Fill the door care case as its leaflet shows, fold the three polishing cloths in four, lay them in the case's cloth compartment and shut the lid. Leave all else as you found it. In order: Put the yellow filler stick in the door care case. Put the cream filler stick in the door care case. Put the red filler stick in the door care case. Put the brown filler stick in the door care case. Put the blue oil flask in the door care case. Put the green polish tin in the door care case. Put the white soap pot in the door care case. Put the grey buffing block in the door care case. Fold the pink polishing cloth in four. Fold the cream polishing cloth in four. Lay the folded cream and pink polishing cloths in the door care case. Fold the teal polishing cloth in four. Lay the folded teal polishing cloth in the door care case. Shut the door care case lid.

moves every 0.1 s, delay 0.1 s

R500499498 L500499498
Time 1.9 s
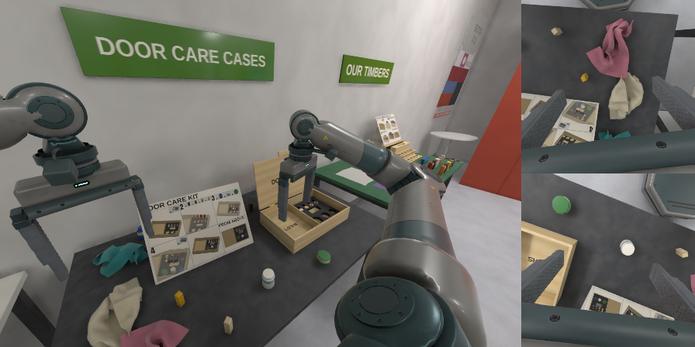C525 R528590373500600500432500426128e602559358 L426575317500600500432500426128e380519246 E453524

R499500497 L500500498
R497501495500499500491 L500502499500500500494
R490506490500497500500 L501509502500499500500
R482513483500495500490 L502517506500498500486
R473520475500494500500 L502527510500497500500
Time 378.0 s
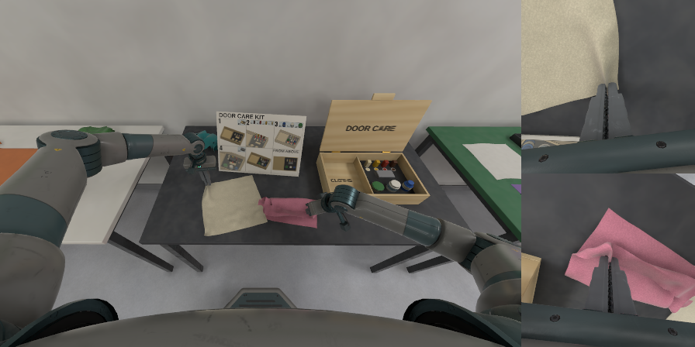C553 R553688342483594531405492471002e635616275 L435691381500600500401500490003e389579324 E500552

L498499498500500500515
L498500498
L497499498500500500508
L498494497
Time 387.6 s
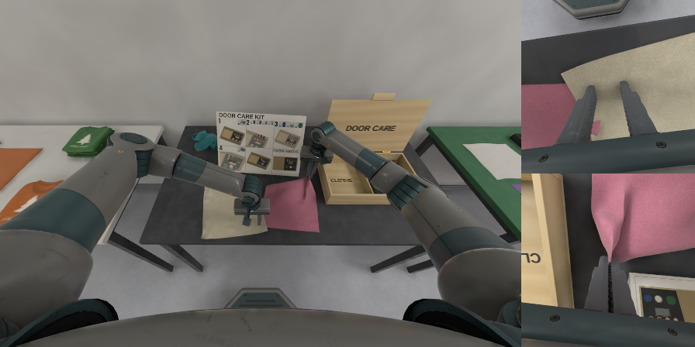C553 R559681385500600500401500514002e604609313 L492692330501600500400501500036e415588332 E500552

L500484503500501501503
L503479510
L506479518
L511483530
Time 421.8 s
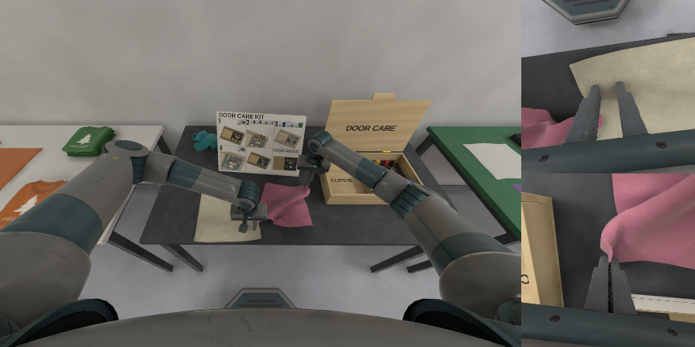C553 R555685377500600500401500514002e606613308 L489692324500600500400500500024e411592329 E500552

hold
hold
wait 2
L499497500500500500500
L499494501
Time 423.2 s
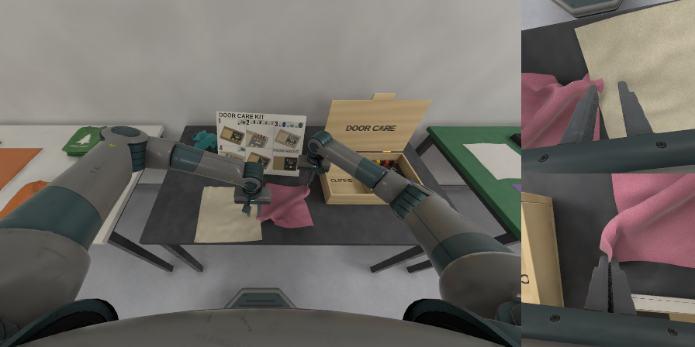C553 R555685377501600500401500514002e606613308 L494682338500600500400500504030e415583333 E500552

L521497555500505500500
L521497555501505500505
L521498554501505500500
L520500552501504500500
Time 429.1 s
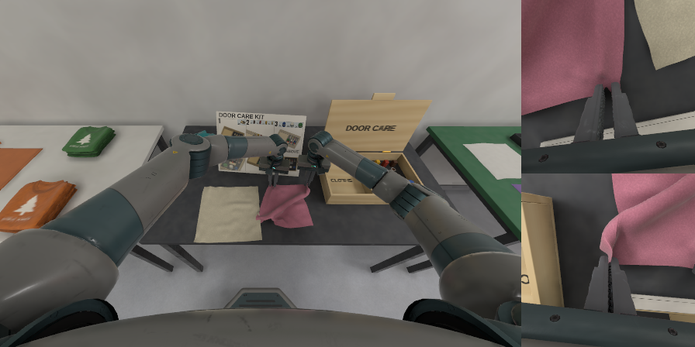C553 R555685377500600500401500514002e606613308 L515693380500600500402500518011e453590333 E500552

L502502498
hold
hold
hold
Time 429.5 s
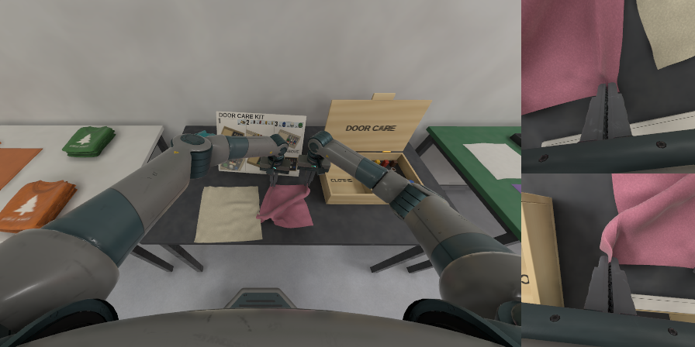C553 R555685377500600500401500514002e606613308 L516693380500600500402500518002e454590333 E500552

R499498499 L499500497
R499497498501500500500 L499497497500499499500
R499494496502499501500 L499489495501498499500
R499491493 L498480494502497498500
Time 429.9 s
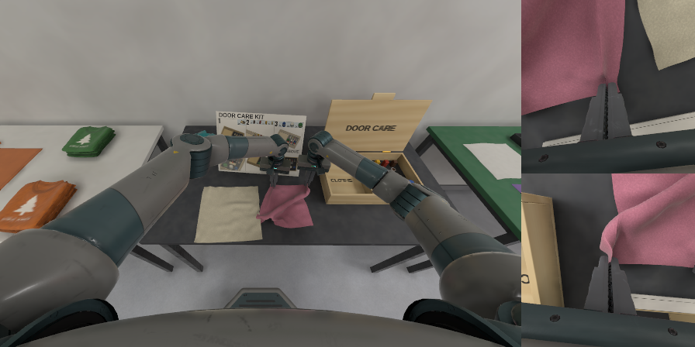C553 R555685376500600501401500514002e606613308 L516692380500600500401500517002e453590333 E500552

R499487491502498501500 L498471491503496498500
R497484489503498501500 L497467489503495498500
R496478486504497502500 L495464485504495497500
R496478486504498502500 L495470485503496497500
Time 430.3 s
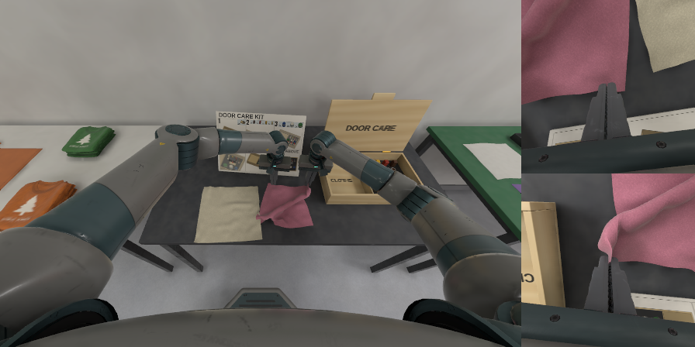C553 R555681374499600504401499511002e610612306 L515683377502600504401502512001e446585335 E500552

R497485490 L496481489502498498500
hold
R499498498500500500500 L499497498
hold
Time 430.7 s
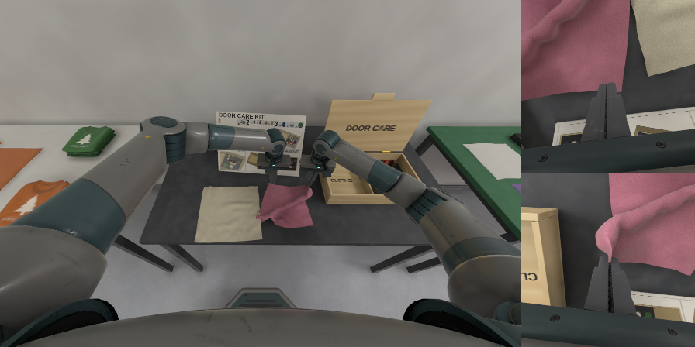C553 R554676371497600507401497510002e614611304 L514677374504600506401503510001e439580337 E500552

hold
hold
R499499500 L498497498
R500501501 L497495497500500500506
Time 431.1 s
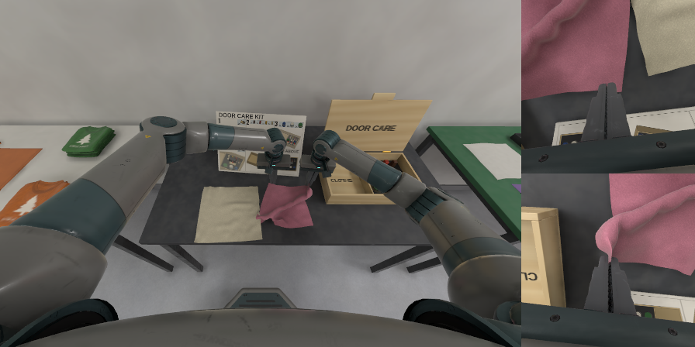C553 R554676371497600507401497510002e614611304 L514677374504600506401503510001e438580337 E500552

R500505506499500500500 L493488494500499500500
R501509510498500499500 L490481490500499500505
R502512514497501499500 L485473485500498500500
R502515516497501498500 L481469481500498500504
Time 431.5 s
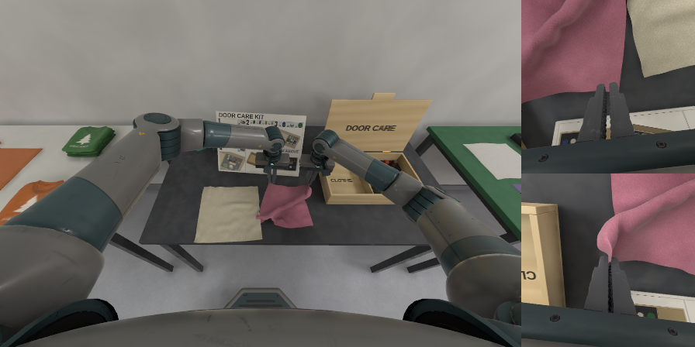C553 R555678373498600505401497510002e612611305 L512673372504600506400503509006e436578338 E500552

R503515517497501498500 L476469476500498500500
R502516517497500498500 L474472472499498500503
R502515515 L471476468498498501500
R501515513 L469479465497497501504
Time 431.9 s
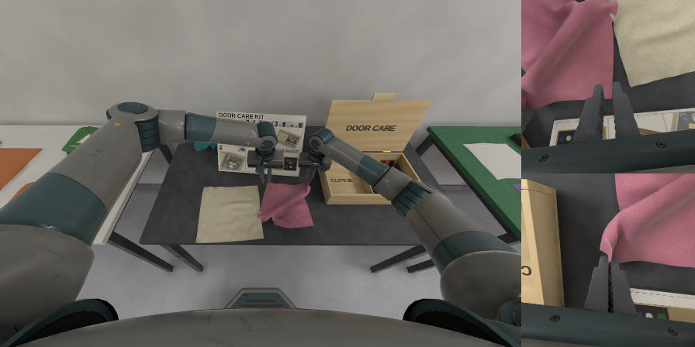C553 R556684379500600500401500510002e607611309 L505663364504600507400503507013e425571338 E500552

R500513510500499500500 L468482464496497502500
R499511507 L467483463496497502503
R497509503 L468483464496498502500
R495507501 L468484465497498502500
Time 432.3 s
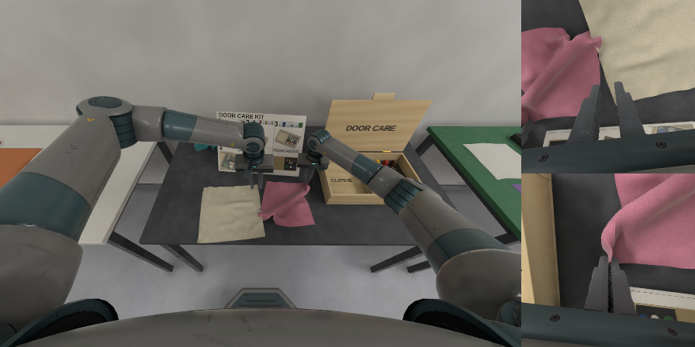C553 R556689383500600500400500510002e603611312 L494657353502600504400502503020e414566337 E500552

R494505499 L472486468497498502500
R494503499 L476488473497498501500
L484491481498498501500
R498500499 L490495488499499501503
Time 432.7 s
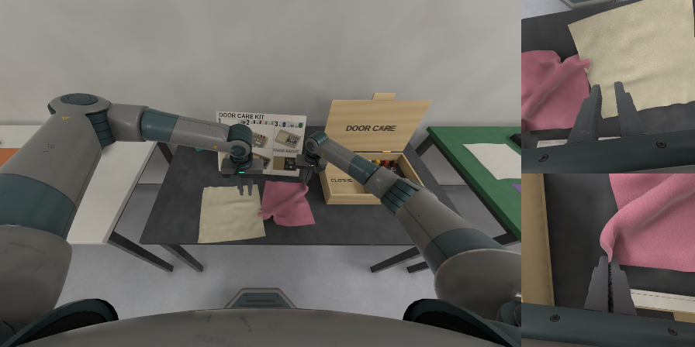C553 R554691383500600500400500509002e601612312 L485652343501600501400501501020e404563334 E500552

R499500499
L498499497
L500499498499500500500
hold
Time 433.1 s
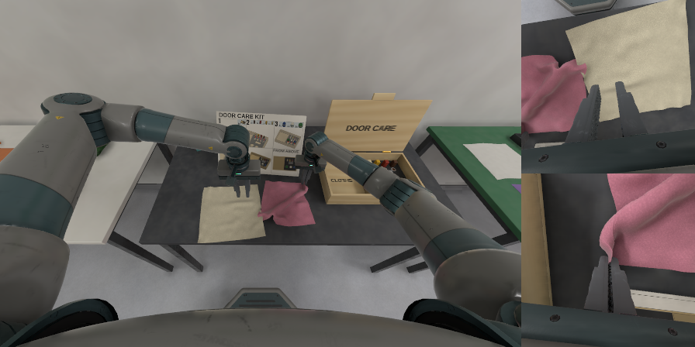C553 R554691383500600500400500509002e600612312 L484651341500600501400500500023e402563333 E500552

L500499499
hold
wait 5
R501499499
hold
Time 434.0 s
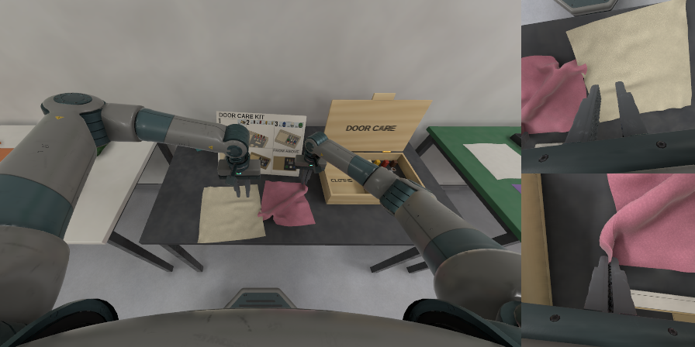C553 R554691383500600500400500509002e600612312 L484651341500600500400500500023e402563333 E500552

hold
hold
L503501499
L508503498500500500497
L520509497500501500500
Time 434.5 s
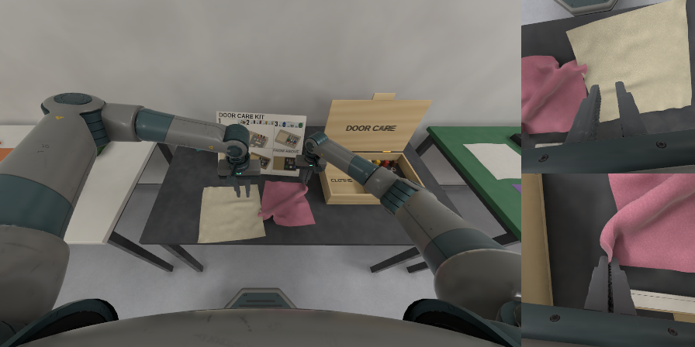C553 R554691383500600500400500509002e601612312 L484651341500600500400500500023e402563333 E500552

L531514496
L543520494501502500500
L550523493
L553525493501502500500
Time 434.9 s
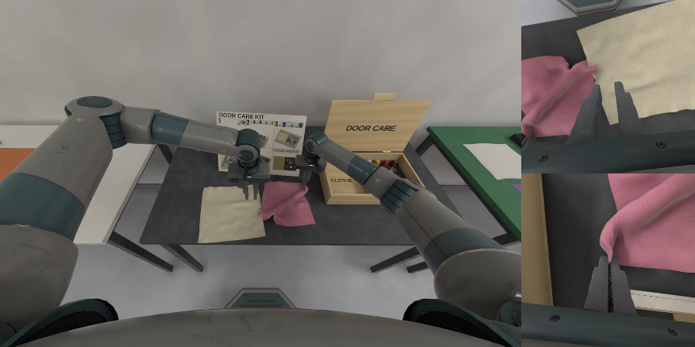C553 R554691383500600500400500509002e601612312 L493656340500600500400500501020e411567336 E500552

L554525493500502500500e557519506
L554525493e556519503
R499498499 L554524493501502499497
L554525493501503499500
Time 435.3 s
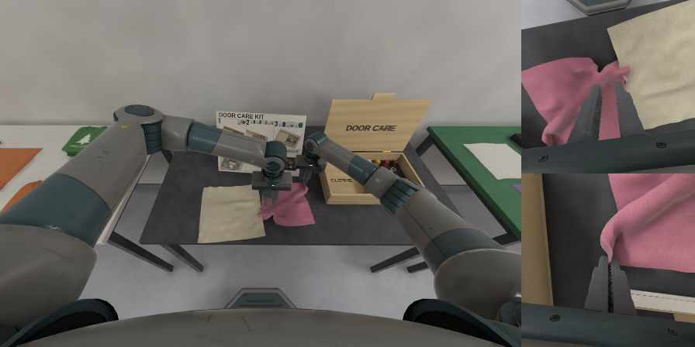C553 R554691383500600500400500509002e600612312 L511665338499600499400499504020e430573338 E500552

L554525494
L554525493501502499500
L553525494501502499500
L550525494
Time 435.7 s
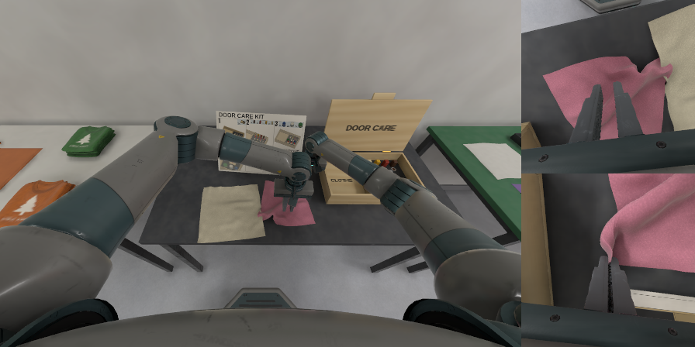C553 R554691383500600500400500509002e600612312 L530673336499600500400499506017e449580337 E500552

L545524495500502500500
L535524496
L526524498501501499500
L518522500
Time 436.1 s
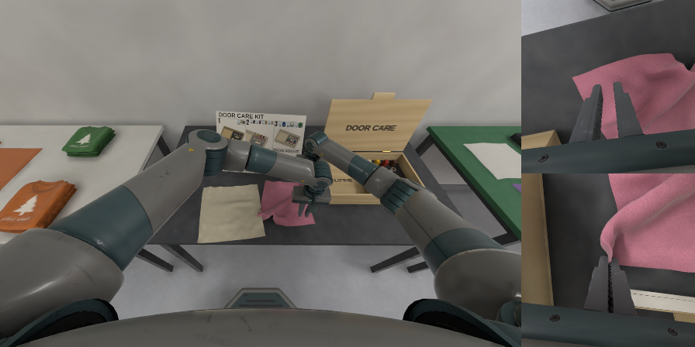C553 R554691383500600500400500509002e600612312 L546682335499600499400499508017e466587331 E500552

L514520500
L509514500
L506509499
hold
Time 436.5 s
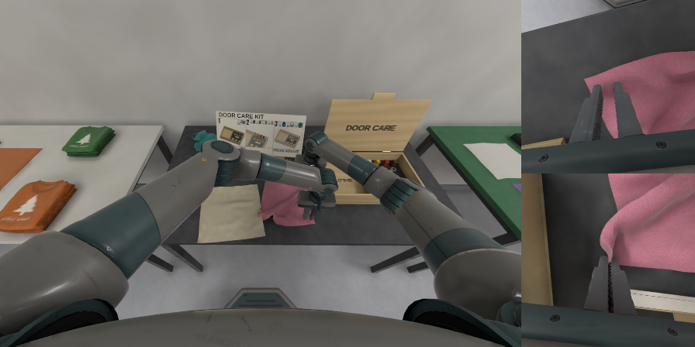C553 R554691383500600500400500509002e600612312 L551690335500600500400500509017e472592328 E500552

hold
L499499499500500500500
hold
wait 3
L499500499
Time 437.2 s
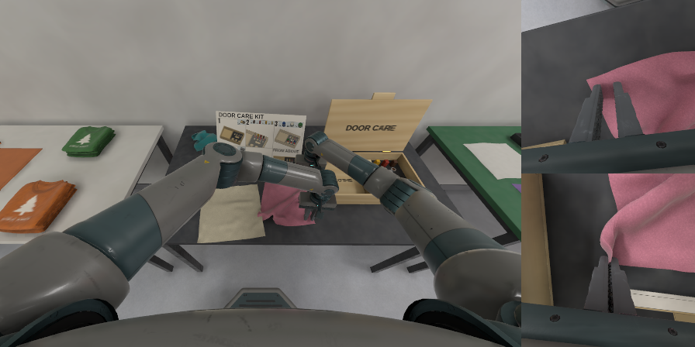C553 R554691383500600500400500509002e600612312 L552691335500600500400500509017e473592327 E500552

L499501500
L499502499
L499502499
hold
L500501498
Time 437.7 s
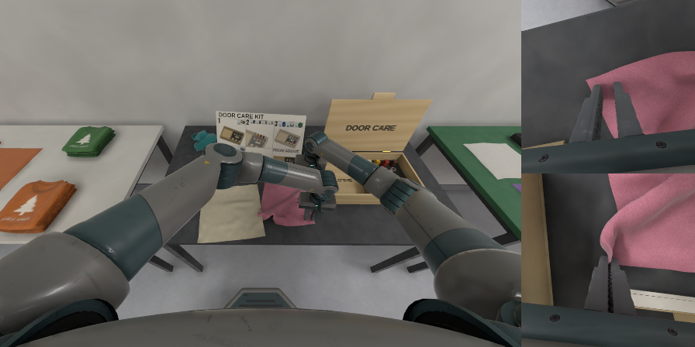C553 R554691383500600500400500509002e600612312 L552692335500600500400500509017e473593327 E500552

L501502496500502500497
L503502494500503500496
L503502493500503500500
L504503492500503500503
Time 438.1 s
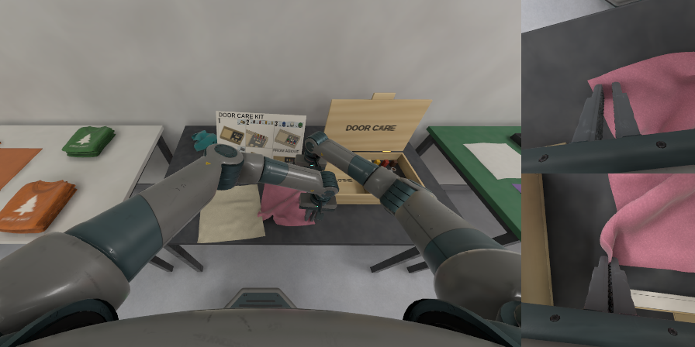C553 R554691383500600500400500509002e600612312 L553692334500600500401500510013e474593326 E500552

L503502492500503500500
L503502492500503500500
L503501492500503500500
L504501492500504500500
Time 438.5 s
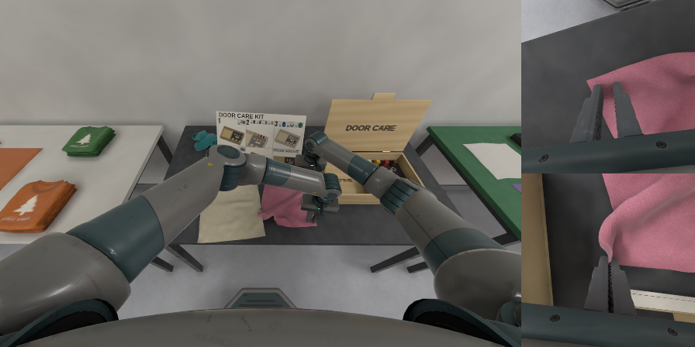C553 R554691383500600500400500509002e600612312 L554692333500600500401500514016e476593326 E500552

L504501492
L504501492500503500500
L503501492500503500500
L503501492500504500500
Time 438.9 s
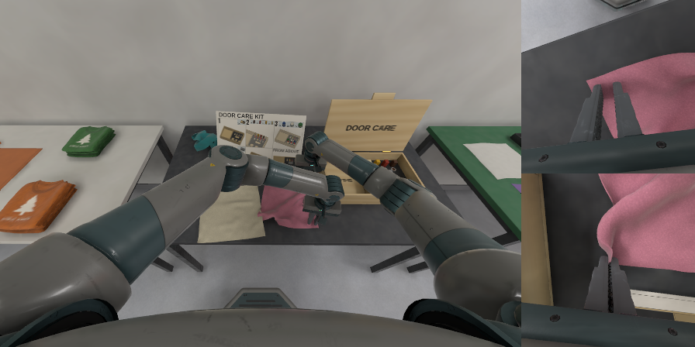C553 R554691383500600500400500509002e600612312 L556692331500600500402500517016e477593325 E500552

L503501492500504500500
L504501492500503500500
L504501492500503500500
L504501492500503500500
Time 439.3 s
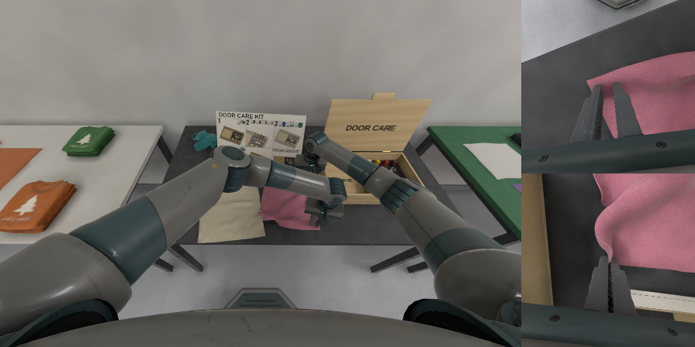C553 R554691383500600500400500509002e600612312 L557692328500600501402500522016e479593324 E500552

L503501492499503500500
L503501492499503500500
L503501492500503500500
L503501493500503500500
